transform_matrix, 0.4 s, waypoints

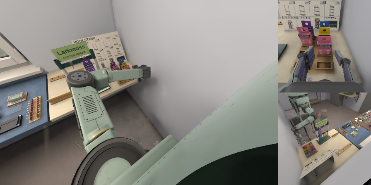R 807 -342 87, 86 0 -50, 0 -100 0, 63. Base. Camera 219 -42 591, 53 -35 -77, -56 -83 0
matrix: 0.503 0.001 0.864 0.807 0.004 -1.000 -0.002 -0.342 0.864 0.005 -0.503 0.087; gripper: 0.063
base: 0.000 0.000 0.000

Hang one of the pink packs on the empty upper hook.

matrix: 0.503 -0.007 0.864 0.844 0.000 -1.000 -0.008 -0.341 0.864 0.004 -0.503 0.065; gripper: 0.060
